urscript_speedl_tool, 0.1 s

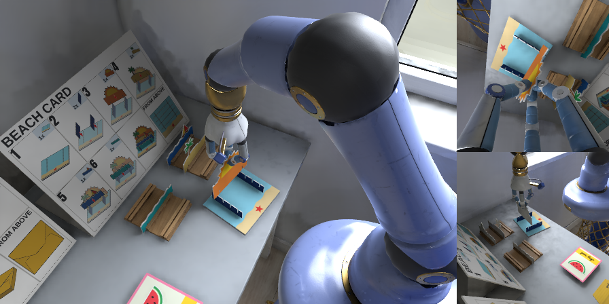R -4 662 490, 1 100 -2, -79 2 61, 0, tips 0 -12 145, 5 1 147, -6 1 146. Camera 796, 0 79 61, 100 0 0

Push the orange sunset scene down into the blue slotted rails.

speedl(in_tool([-0.002, -0.003, 0.009, 0.00, 0.00, 0.00]), a=5)
rq_move(248)
set_thumb([0.000, 0.000, 0.000])
set_index([0.000, 0.000, 0.000])
set_middle([0.000, 0.000, 0.000])
